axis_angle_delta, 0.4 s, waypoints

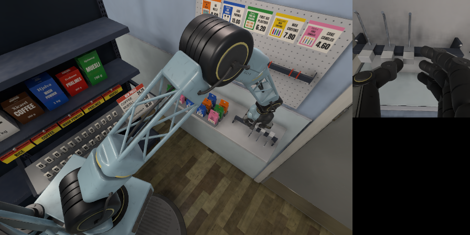R 714 -495 73, 32 -12 -94, 37 93 0, 31, tips 0 -28 176, 30 25 178, 0 26 178, -30 25 178. Base. Camera 43 -285 835, 57 24 -78, 35 -94 -4

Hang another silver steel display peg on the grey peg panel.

position: 0.3 0.8 -1.2; rotation: -0.58 -0.81 -0.01 0.1; gripper: 3.1; thumb: 0.0 0.0 0.0; index: 0.0 0.0 0.0; middle: 0.0 0.1 0.0; ring: 0.0 0.0 0.0
base: 0.0 0.0 0.0
